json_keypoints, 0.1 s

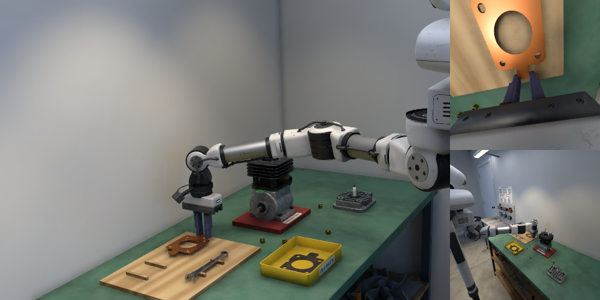R 903 -57 26, 0 0 -100, 100 -2 0, 20. Base. Camera -60 1241 680, 54 -80 -25, -84 -55 -6
{"arm": {"points": [903.3, -57.6, 145.5, 883.4, -56.6, 25.5, 923.2, -57.4, 25.5]}, "base": [0.0, 0.0, 0.000]}

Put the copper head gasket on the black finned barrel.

{"arm": {"points": [903.3, -57.6, 158.5, 888.3, -56.7, 38.5, 918.3, -57.3, 38.5]}}
